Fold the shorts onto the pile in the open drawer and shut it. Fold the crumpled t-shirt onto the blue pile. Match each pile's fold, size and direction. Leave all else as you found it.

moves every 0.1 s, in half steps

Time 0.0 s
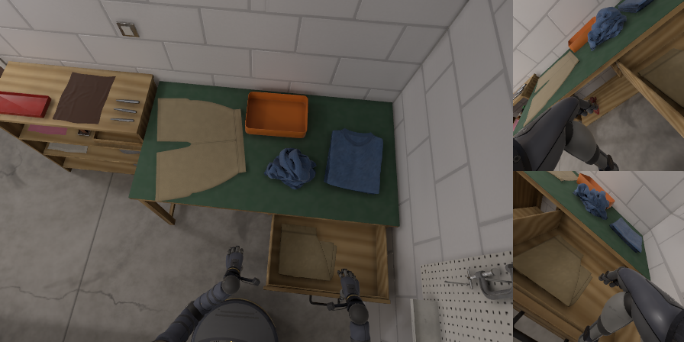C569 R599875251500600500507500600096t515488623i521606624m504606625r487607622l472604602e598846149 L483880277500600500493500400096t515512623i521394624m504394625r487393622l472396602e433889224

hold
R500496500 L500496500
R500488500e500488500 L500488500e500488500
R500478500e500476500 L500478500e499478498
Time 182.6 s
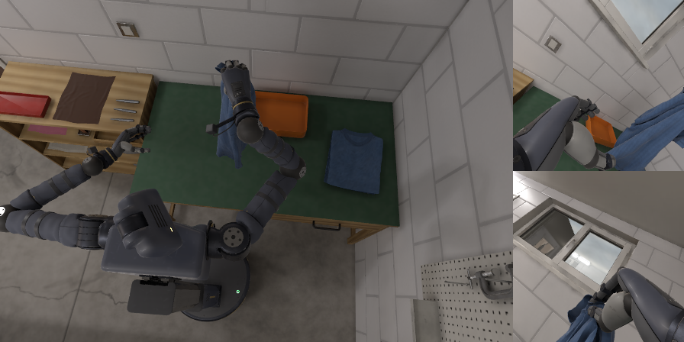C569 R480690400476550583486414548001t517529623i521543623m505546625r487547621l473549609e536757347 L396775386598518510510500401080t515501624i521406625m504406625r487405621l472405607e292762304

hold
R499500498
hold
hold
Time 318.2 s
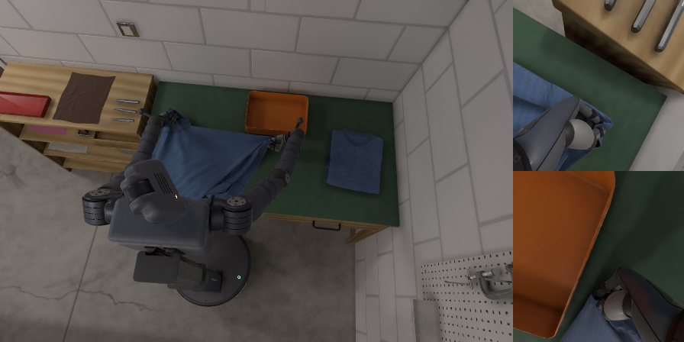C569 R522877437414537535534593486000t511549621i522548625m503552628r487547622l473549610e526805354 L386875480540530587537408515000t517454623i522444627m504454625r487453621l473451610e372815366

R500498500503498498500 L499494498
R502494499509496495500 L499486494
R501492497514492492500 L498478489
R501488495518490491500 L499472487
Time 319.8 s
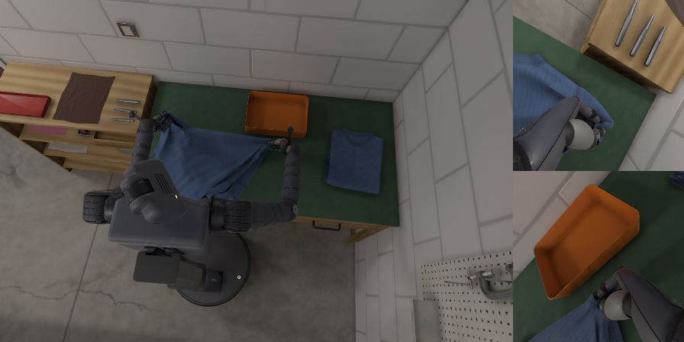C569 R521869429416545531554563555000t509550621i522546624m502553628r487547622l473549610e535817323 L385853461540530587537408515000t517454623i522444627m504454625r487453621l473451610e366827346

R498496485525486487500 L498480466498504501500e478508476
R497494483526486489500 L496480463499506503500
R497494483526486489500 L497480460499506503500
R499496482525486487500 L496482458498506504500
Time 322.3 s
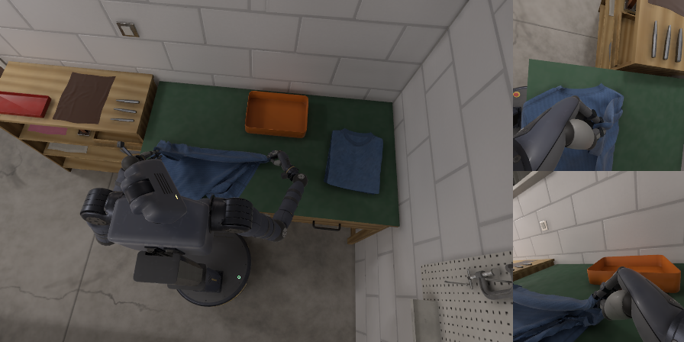C569 R519870406423558528508465593000t508550620i521545624m502554628r487547622l473549610e523827304 L381850406559545567555417508000t517454622i523444627m504454625r487453621l473451610e347830302

hold
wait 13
Rt511528482i497482490m503483490r500502500l499502500
Rt508506496i499501499m502499496r499514501l497513502
Rt507475504i501525503m501521500r498529501l498527501
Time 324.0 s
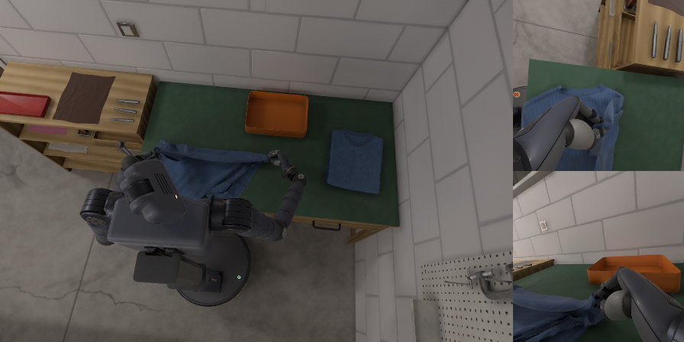C569 R519870406423558528508465593000t509551619i521547624m503558628r487554623l471556611e523827304 L381850406559545567555417508000t517454622i523444627m504454625r487453621l473451610e347830302

Rt506461505i501536502m501526497r499529500l500529500
Rt508455505i499537501m501524497r501518499
Rt503474500i499520498m501512497r502511498l501511498
Rt501492499i499505499l501506499
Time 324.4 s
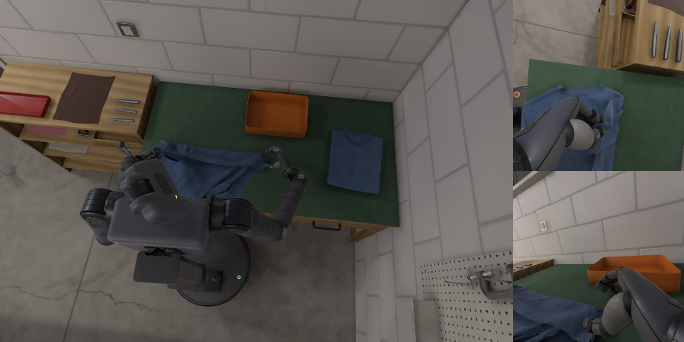C569 R519870406423558528508465593059t516509624i521583625m504583625r487580622l472582610e523827304 L381850406559545567555417508000t517454622i523444627m504454625r487453621l473451610e347830302

Rt499501500m500499500
hold
hold
Rt500501500
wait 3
R504498500
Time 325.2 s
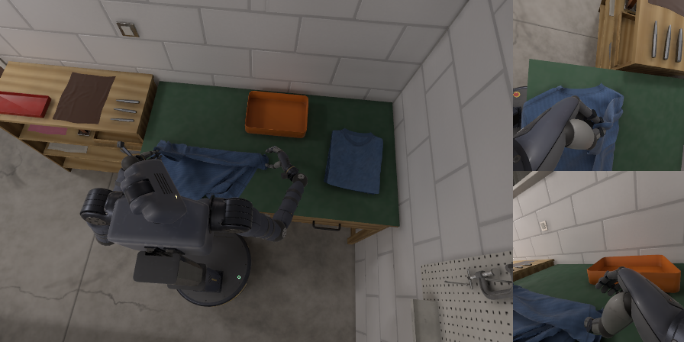C569 R519870406423558528508465593055t515512624i521582625m504582625r488582621l472585609e523827304 L381850406559545567555417508000t517454622i523444627m504454625r487453621l473451610e347830302

R511494498
R520490495
R529486494
R536482490
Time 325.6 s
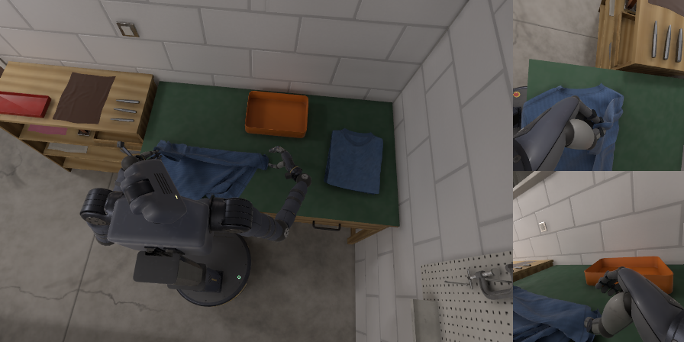C569 R524867405423558528508465593055t515512624i521582625m504582625r488582621l472585609e525826304 L381850406559545567555417508000t517454622i523444627m504454625r487453621l473451610e347830302

R540478485
R534478482495502496500
R514480480490508487500e522486452
R492482479487512482500e518484433
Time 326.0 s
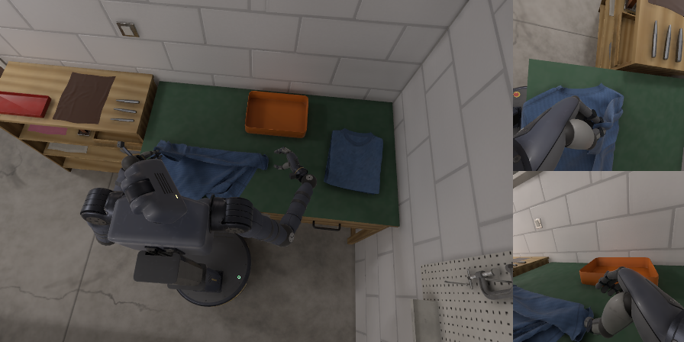C569 R529863401428564528510469595055t515512624i521582625m504582625r488582621l472585609e530823299 L381850406559545567555417508000t517454622i523444627m504454625r487453621l473451610e347830302

R478484476486514480500
R476486475485516479500
R470488474482516478500
R466488474483516480500
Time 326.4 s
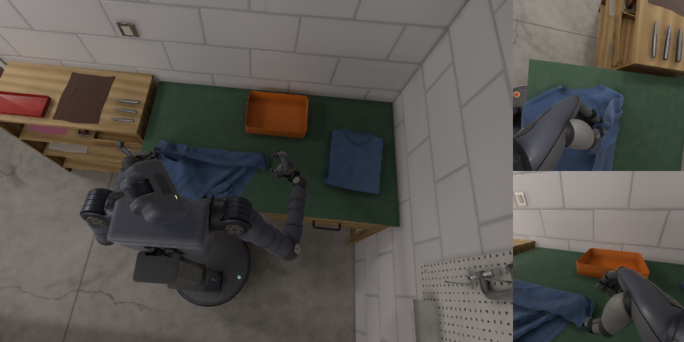C569 R524861395443578526517479596055t515512624i521582625m504582625r488582621l472585609e535817284 L381850406559545567555417508000t517454622i523444627m504454625r487453621l473451610e347831302

R460490473486514480500
R455490471485514479500
R456490473483514480500
R457494475483516480500
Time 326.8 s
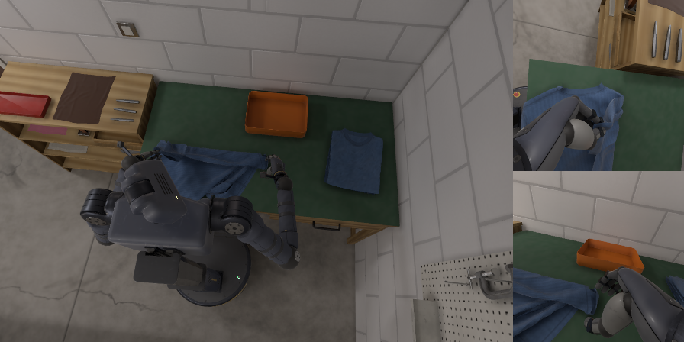C569 R515859389459588522524487596055t515512624i521582625m504582625r488582621l472585609e534815276 L381850406559545567555417508000t517454622i523444627m504454625r487453621l473451610e347831302

R461496477485516479500
R461498477485516479500
R457502479485514479500
R453508479486512480500
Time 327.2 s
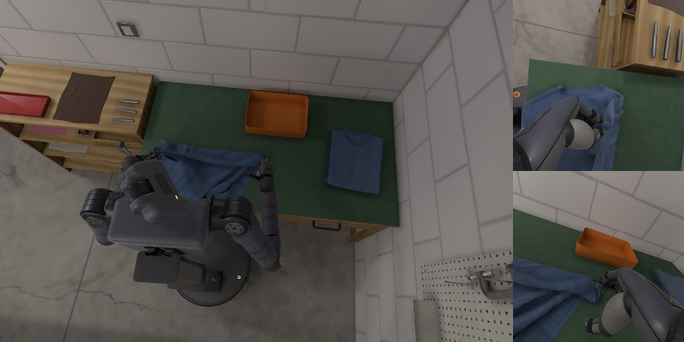C569 R507859384474595517533493594055t515512624i521582625m504582625r488582621l472585609e518823274 L381850406559545567555417508000t517454622i523444627m504454625r487453621l473451610e347831302

R453514479487512482500
R454518481487512482500
R453522484488510484500e442516505
R451526485489510486500e462510507
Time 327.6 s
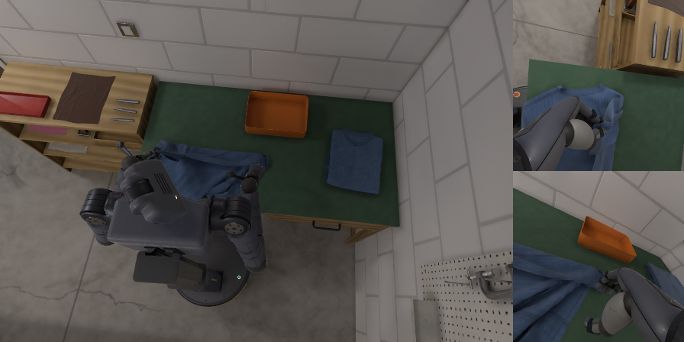C569 R496864379489599508542497591055t515512624i521582625m504582625r488582621l472585609e503828274 L381850406559545567555417508000t517454622i523444627m504454625r487453621l473451610e347830302

R454528486490510487500e477508509
R458528488490508487500e487508513
R463526489491506489500e493506516
R470520492493506492500e499506514
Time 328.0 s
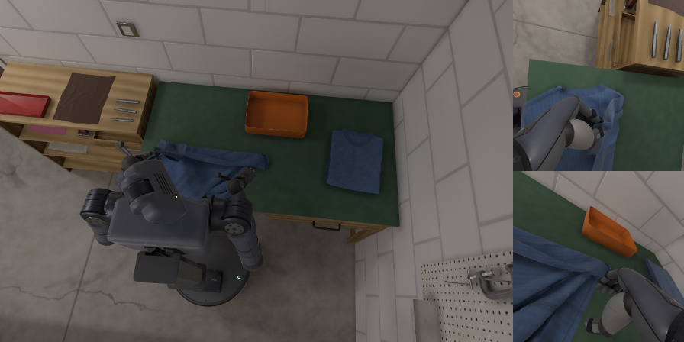C569 R487870377498600502547499588055t515512624i521582625m504582625r488582621l472585609e500830276 L381850406559545567555417508000t517454622i523444627m504454625r487453621l473451610e347830302

R478514495494504494500e502504515
R486508497e503502510
R495504499499500498500e502500503
Re501500502
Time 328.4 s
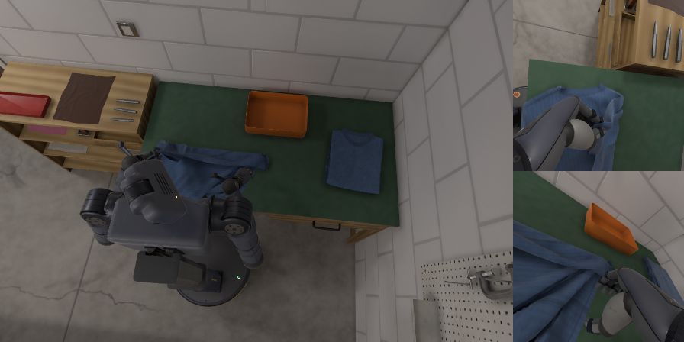C569 R485871376500600500548500588055t515512624i521582625m504582625r488582621l472585609e500830278 L381850406559545567555417508000t517454622i523444627m504454625r487453621l473451610e347830302

R500500500
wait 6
R500504500500502500500e508500502
R500510500e515500505
R500516500
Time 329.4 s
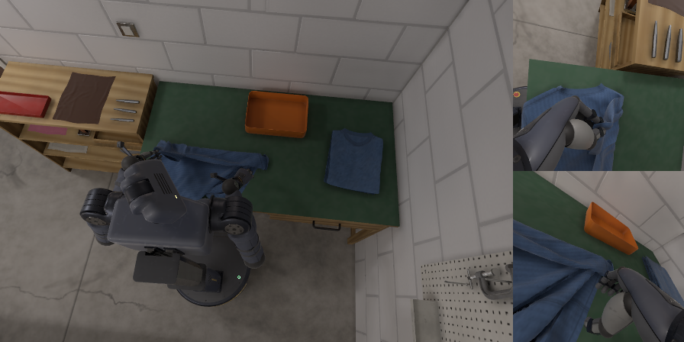C569 R485872376500600500549500587055t515512624i521582625m504582625r488582621l472585609e501830279 L381850406559545567555417508000t517454622i523444627m504454625r487453621l473451610e347830302

R498522501500502500500
R497526502500504500500e509500507
R497528502
R501530502500504500500
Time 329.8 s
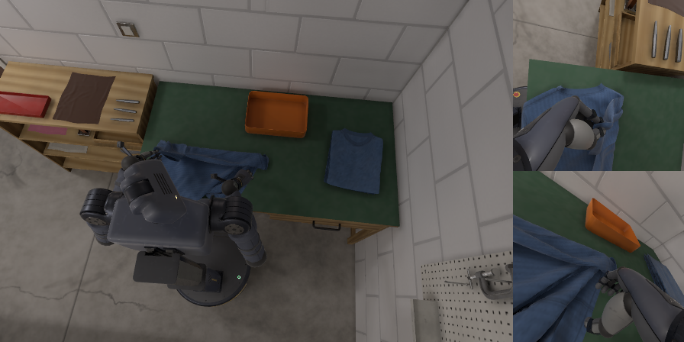C569 R484878376501600500551500586055t515512624i521582625m504582625r488582621l472585609e503830280 L381850406559545567555417508000t517454622i523444627m504454625r487453621l473451610e347830302

R498530501
R498526501501502502500
R498522501501502502500
R499518498500504500500
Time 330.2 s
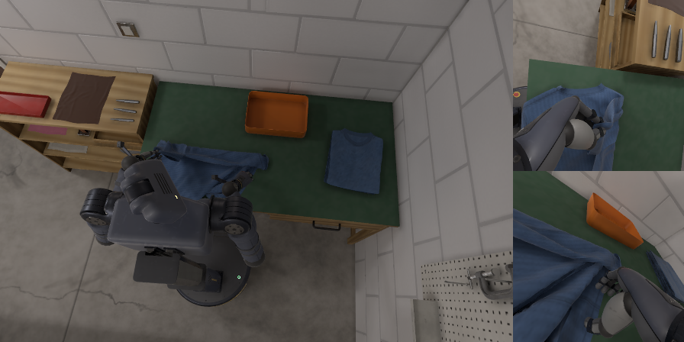C569 R484883377500600500552500585055t515512624i521582625m504582625r488582621l472585609e501831280 L381850406559545567555417508000t517454622i523444627m504454625r487453621l473451610e347830302

R498512501
hold
hold
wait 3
R500502500
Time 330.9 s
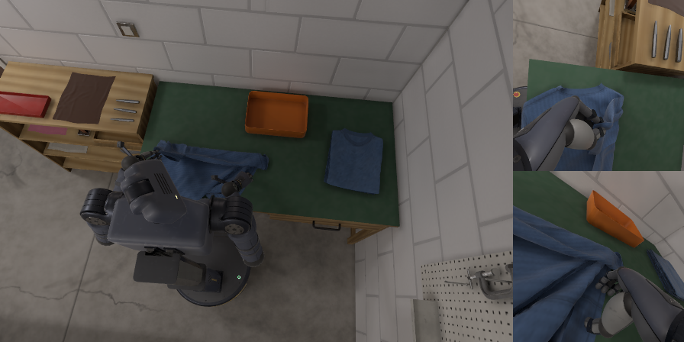C569 R484885377500600500554500584055t515512624i521582625m504582625r488582621l472585609e500831280 L381850406559545567555417508000t517454622i523444627m504454625r487453621l473451610e347830302

hold
hold
R500502500
hold
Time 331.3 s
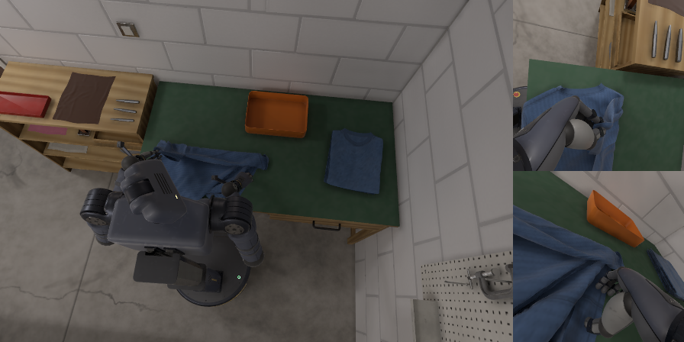C569 R484886377500600500554500584055t515512624i521582625m504582625r488582621l472585609e500831280 L381850406559545567555417508000t517454622i523444627m504454625r487453621l473451610e347830302

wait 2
R502502499
hold
R500502500
hold
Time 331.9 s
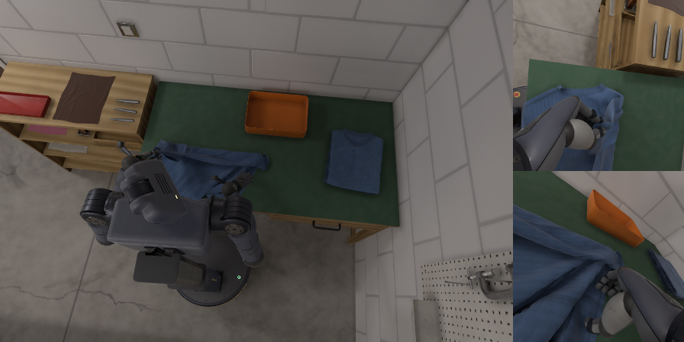C569 R484886377500600500554500584055t515512624i521582625m504582625r488582621l472585609e500831280 L381850406559545567555417508000t517454622i523444627m504454625r487453621l473451610e347830302

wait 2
Rt500505500i500495500m500495500r500495500l500496500
hold
R500502500t500505500i500495500m500495500r500495500l500496500
R500504500t500504500i500495500m500495500r500495500l500496500
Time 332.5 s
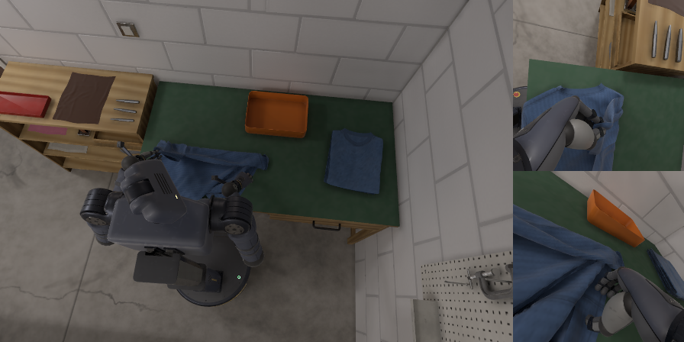C569 R484886377500600500554500584046t515516624i521578625m504577625r488578621l472581609e500831280 L381850406559545567555417508000t517454622i523444627m504454625r487453621l473451610e347830302

R500504500t500504500i500495500m500495500r500495500l500496500
Ri500495500m500495500r500495500l500496500
Rt500504500i500495500m500495500r500495500l500496500
Rt500505500i500495500m500495500r500496500l500496500
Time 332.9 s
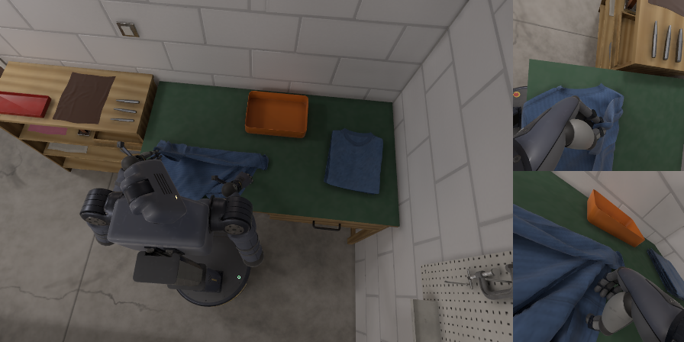C569 R484887377500600500554500584040t515517624i521574625m504572625r488573621l472577609e500831280 L381850406559545567555417508000t517454622i523444627m504454625r487453621l473451610e347830302

Rt500505500i500495500m500495500r500496500l500496500
Rt500505500i500494500m500495500r500496500l500496500
Rt500506500i500494500m500495500r500496500l500495500
Rt500506500i500494500m500495500r500496500l500495500
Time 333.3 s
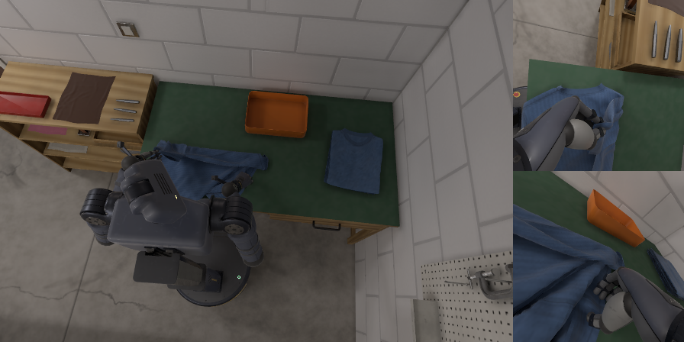C569 R484887377500600500554500584031t514521625i521568626m504565625r488567621l472571609e500831280 L381850406559545567555417508000t517454622i523444627m504454625r487453621l473451610e347830302

Rt501507500i500494500m500495500r500496500l500495500
Rt501507500i500493500m500495500r500496500l500494500
Rt501508499i500493499m500495500r500496500l500494500
Rt501508499i500492499m500495500r500496500l500494500
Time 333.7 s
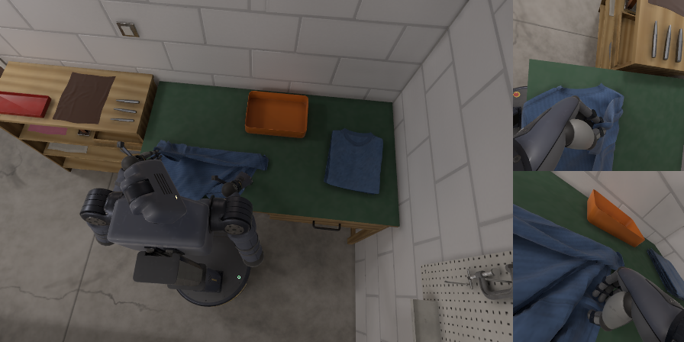C569 R484886377500600500554500584022t514524625i521563626m504560625r488563621l472565609e500831280 L381850406559545567555417508000t517454622i523444627m504454625r487453621l473451610e347830302

R502502499t501508499i500492499m500495500r500496500l500494500
Rm500495500r500496500l500494500
Rt500505500i500494500m500495500r500496500l500494500
R499502498t500505500i500495500m500495500r500496500l500494500
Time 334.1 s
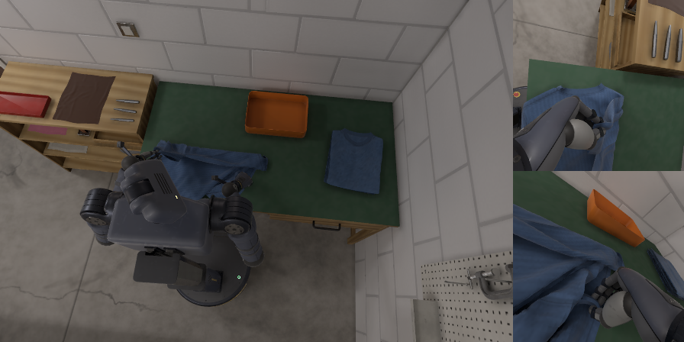C569 R484887377500600500554500584008t515532624i521555625m504554626r488558621l472557610e500831280 L381850406559545567555417508000t517454622i523444627m504454625r487453621l473451610e347830302

Rt500505500i500494500m500494500r500495500l500494500
Rt500506500i500493499r500495500l501494500
R500504500t500507500i500493498m500496499r500495500
Rt500508499r500495500
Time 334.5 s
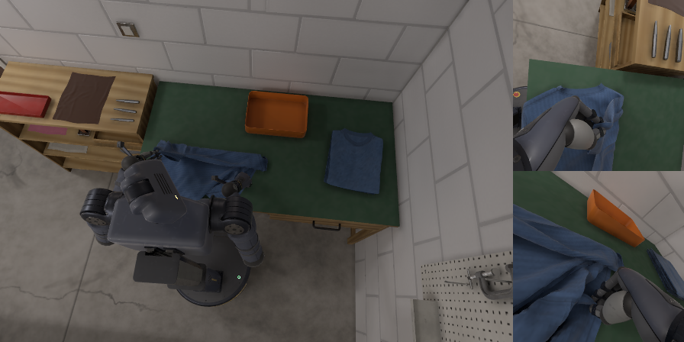C569 R484886377500600500554500584000t515535625i521551626m504549626r488551622l472550610e500831280 L381850406559545567555417508000t517454622i523444627m504454625r487453621l473451610e347830302

R500504500t501514496i499492498m501495498r500495500
Rt504531486i498483492m501491495r500497500
Rt507544475i497475487m502486492
Rt507546472i497473486
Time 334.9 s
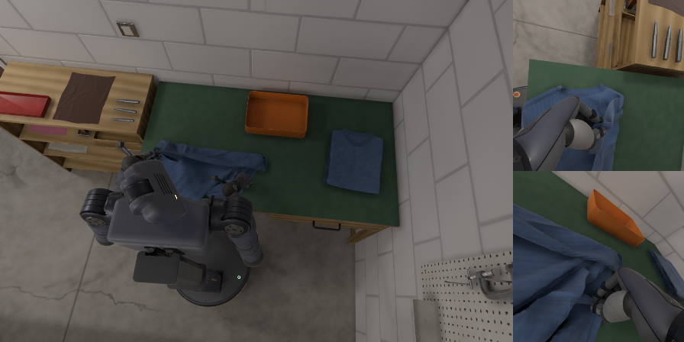C569 R484887377500600500554500584000t515538625i520550625m503548626r488547622l473549610e500831280 L381850406559545567555417508000t517454622i523444627m504454625r487453621l473451610e347830302

hold
hold
hold
hold
hold
hold
Rm503487492
hold
R500504500
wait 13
R502500499
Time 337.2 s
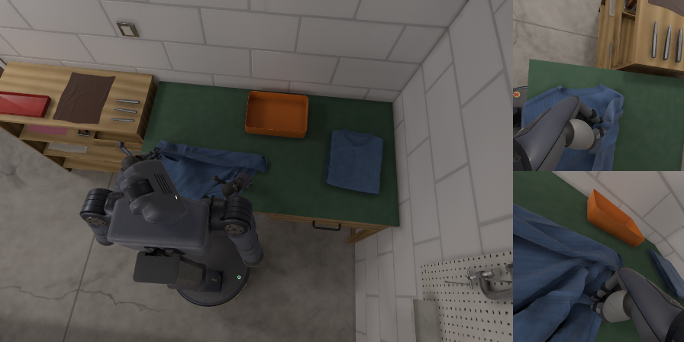C569 R484887377500600500553500584000t515539624i521549625m503547626r488547622l473549610e500831280 L381850406559545567555417508000t517454622i523444627m504454625r487453621l473451610e347830302

R502496499
R503490498t507544473
R503484498
R504480495
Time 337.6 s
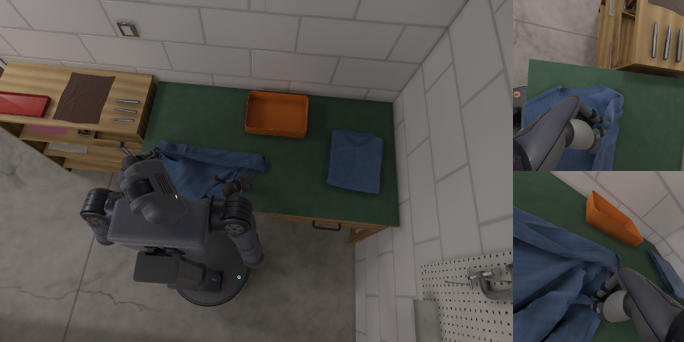C569 R485884376500600500553500584000t515540624i521549625m503547626r488547622l473549610e500831279 L381850406559545567555417508000t517454622i523444627m504454625r487453621l473451610e347830302

R504478495
R504476495
R504478495
R504478495
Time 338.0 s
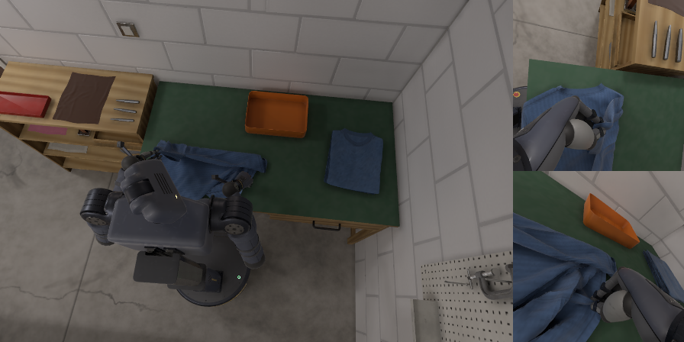C569 R485880375500600500554500584000t514540624i521549625m503547626r488547622l473549610e501830278 L381850406559545567555417508000t517454622i523444627m504454625r487453621l473451610e347830302

R504478495
R506478494
R504478495
R504480495
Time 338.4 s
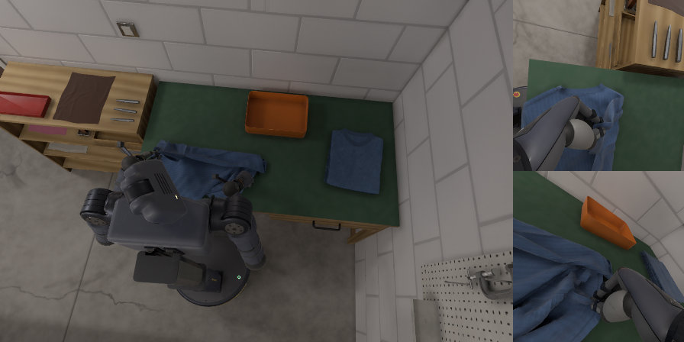C569 R486874374500600500554500584000t514540624i521549625m503547626r488547622l473549610e502830277 L381850406559545567555417508000t517454622i523444627m504454625r487453621l473451610e347830302

R505482497
R503486498
R502490499
hold
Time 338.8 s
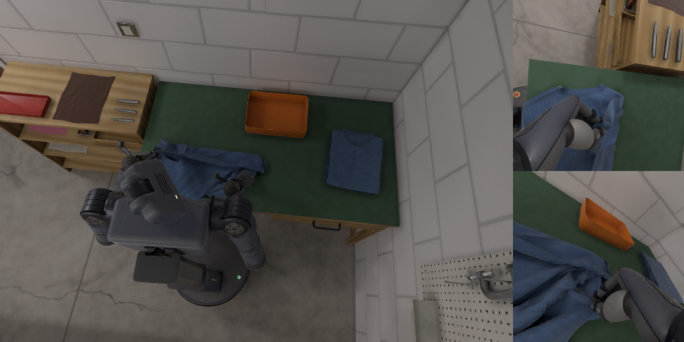C569 R487871373500600500554500584000t514540624i521549625m503547626r488547622l473549610e502829276 L381850406559545567555417508000t517454622i523444627m504454625r487453621l473451610e347830302

hold
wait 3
R499496498498498501500 L500502496501502502500
R497492495 L500506488499504503500
R498486492500498500500 L498510480499506503500
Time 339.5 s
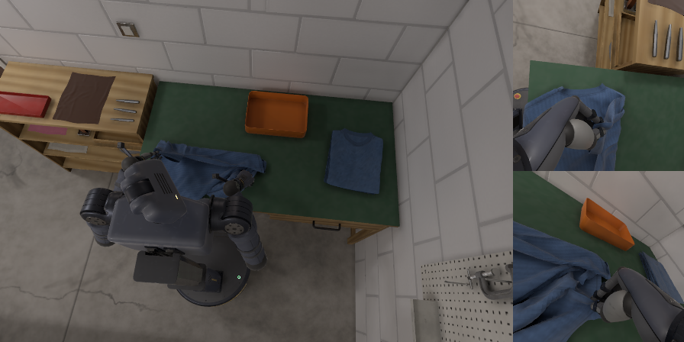C569 R487870373499600499553501585000t514540624i521549625m503547626r488547622l473549610e503829276 L381851404559546566556418507000t517454622i523444627m504454625r487453621l473451610e346830301

R497482490e509496495 L496514474499506503500
R496478489500498500500 L496518470498508504500
R494476487500496500500 L498520469498510504500
R493476485 L497522467499510505500
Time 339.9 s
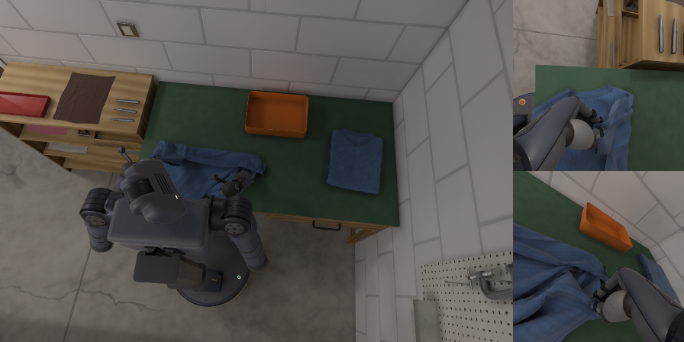C569 R486865370500600500551500586000t514540624i521549625m503547626r488547622l473549610e504828275 L381855398562549562559419504000t517454622i522444627m504454625r487453621l473451610e344828295

R493478485500496500500 L497522467499510505500e479486473
R493478488500496500500 L497522467498510504500e478484476
R494478490 L497524467496510505500e483484475
R492478491499496498500 L498526469499508505500e487486475
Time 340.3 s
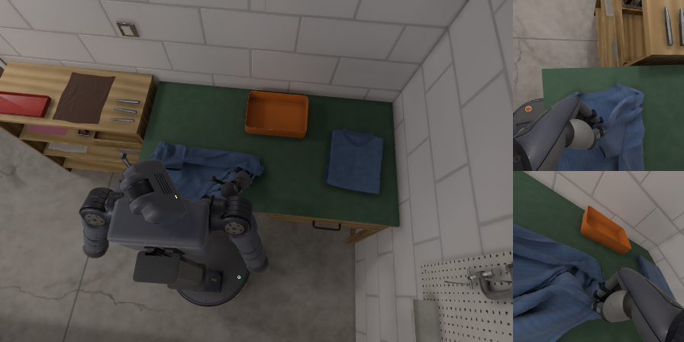C569 R484860368500600500549500587000t514540624i521549625m503547626r488547622l473549610e504828273 L380861390564552556562422501000t517454622i523444627m504454625r487453621l473451610e340825289

R491480489500494500500 L498526469498506504500e491486473
R493482488500496500500 L496526470498506504500
R491482489500496500500 L497528472499506503500
R489482490500494500500 L497530472499506503500
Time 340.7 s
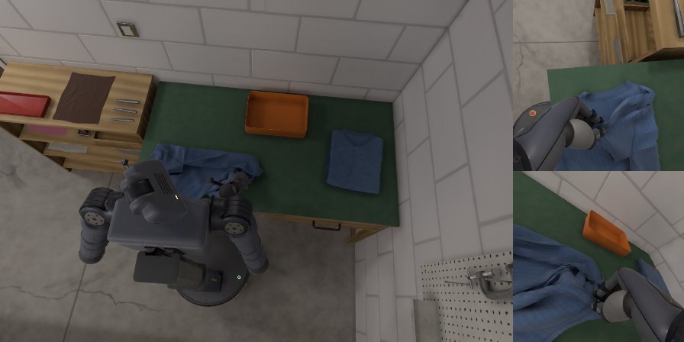C569 R483857365500600500546500589000t514540624i521549625m503547626r488547622l473549610e505827272 L380866384565554553564423500000t517454622i523444627m504454625r487453621l473451610e338822283

R489482490 L495528473499504503500
R489484490498496501500 L495530473498504501500
R489484490500494500500 L498530473498504501500
R490486492500494500500 L497526476499504503500
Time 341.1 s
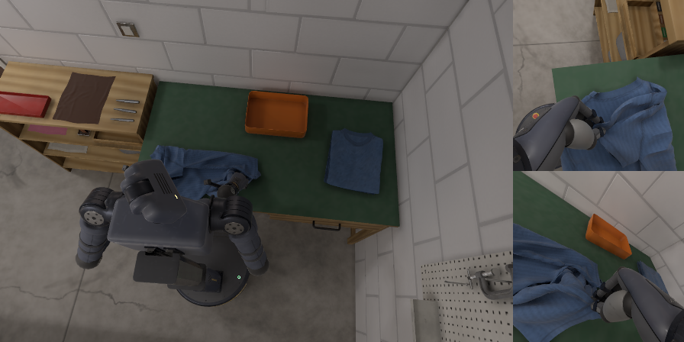C569 R480853363500600500542500591000t514540624i521549625m503547626r488547622l473549610e505827271 L379873378566555550565424498000t517454622i523444627m504454625r487453621l473451610e338819278

R491490493 L497524479499504503500
R493492497500498500500 L498518485499504503500
R496494498 L499512491
L500508496
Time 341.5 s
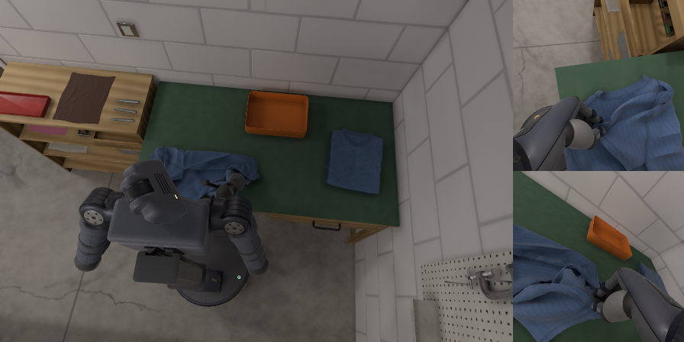C569 R479851362500600499541500591000t514540624i521549625m503547626r488547622l473549610e504827271 L378877375567557548566425497000t517454622i523444627m504454625r487453621l473451610e337818276

hold
R500500500
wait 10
Lt505464476i495532484
Lt502476486i497522490m501502497r499493502l498494501
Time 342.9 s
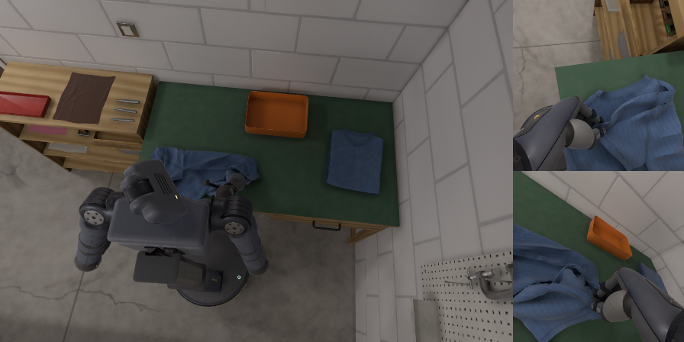C569 R479851362500600499541500591000t514540624i521549625m503548626r488547622l473549610e504827271 L378877375567557548566425497000t517454622i523444627m504454625r487453621l473451610e338818275

Lt499506500i499497499m500482501r499483502l496480502
Lt498532502i499479499m500471501r500470501l497470501
Lt498538503i499474498m500467501r500475499l500475499
Lt499533501i499476498m500478499r502485498
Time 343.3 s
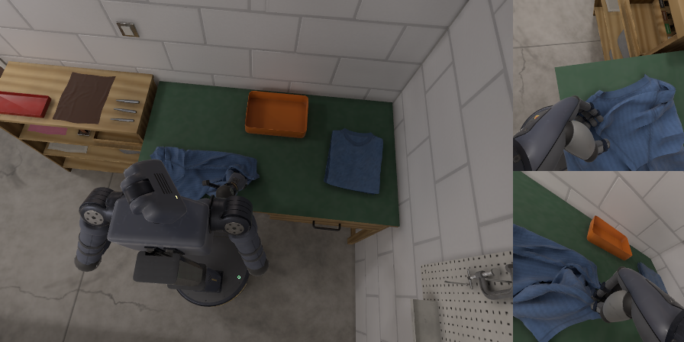C569 R479851362500600499541500591000t514540624i521549625m503548626r488547622l473549610e504827271 L378877375567557548566425497044t515482625i521423626m504424626r486424623l470422611e338818275

Lt500513500i499489499m500489500r501491499l502492498
Lt500502500i500498500l502495499
Lm500499500r500496500
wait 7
L499498498
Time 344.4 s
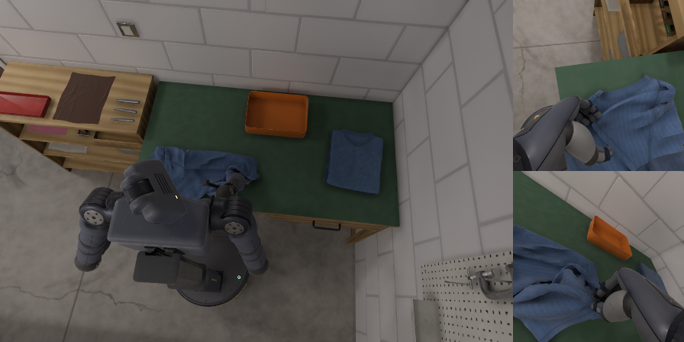C569 R479851362500600499541500591000t514540624i521549625m503548626r488547622l473549610e504827271 L378877375567557548566425497056t515489625i521418626m504418625r487418622l472416609e338818275

L492494495
L484488489e477482493
L473478479e467470485
L466470474
